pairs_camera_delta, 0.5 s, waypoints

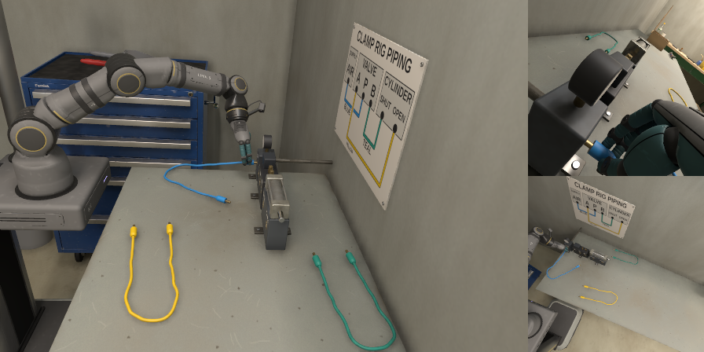R -50 -46 1139, 10 89 44, 6 43 -90, 7, tips 12 30 104, 20 50 105, 5 49 105. Base. Camera 571, 9 -87 -48

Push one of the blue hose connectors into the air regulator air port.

position x=+12 y=-1 z=+4 rotation rx=+0.1 ry=-0.1 rz=-0.2 grip=-7 thumb thumb_x=+7 thumb_y=+40 thumb_z=-27 index index_x=-4 index_y=-23 index_z=-11 middle middle_x=-1 middle_y=-23 middle_z=-14
